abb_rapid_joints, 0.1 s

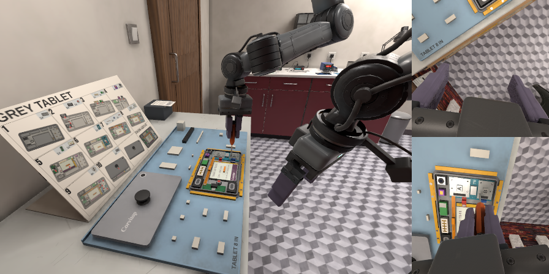R joints -23 -7 -37 97 67 -69 48, 213 -53 111, 0 1 -100, -99 -16 0, 16. L joints -57 20 -3 122 -24 -46 -12, 110 214 138, 18 -21 -96, -77 -64 0, 94. Torso joints 727. Base. Camera 254 511 395, 7 -88 -47, -100 -8 -1
T_ROB_R: MoveAbsJ [-23.1,-7.3,-37.0,97.1,67.3,-69.3,48.0], vmax, fine, tool0;
T_ROB_R: g_MoveTo 16.3;
T_ROB_L: MoveAbsJ [-57.2,19.5,-3.1,121.8,-23.6,-46.2,-11.7], vmax, fine, tool0;
T_ROB_L: g_MoveTo 93.5;
Set_torso [727.1];
Set_base [0.0,0.0,0.0];

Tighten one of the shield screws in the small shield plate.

T_ROB_R: MoveAbsJ [-23.0,-8.0,-37.0,96.5,68.9,-68.6,54.3], vmax, fine, tool0;
T_ROB_R: g_MoveTo 15.3;
Set_base [0.1,0.0,0.0];
